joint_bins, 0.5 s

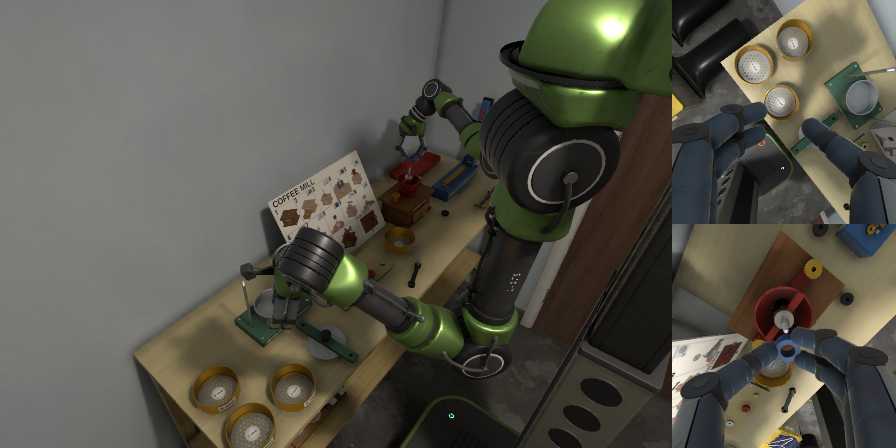R joints 27 28 77 35 -89 117, 619 -434 1050, -3 -2 -100, -76 -65 4, 12, tips 0 -14 145, 12 15 146, -12 15 146. L joints 42 -5 138 45 -104 115, 401 395 1157, 26 15 -95, 75 -65 10, 30, tips 0 24 146, 12 -23 147, -12 -23 147. Torso joints 791. Base. Camera -13 707 1765, 51 -59 -62, -76 -65 -1

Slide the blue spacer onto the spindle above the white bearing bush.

128 126 105 129 149 116 0 128 128 128 128 128 128 128 128 128 128 128 128 128 128 128 61 128 128 128 128 128 128 128 128 128 128 128 128 128
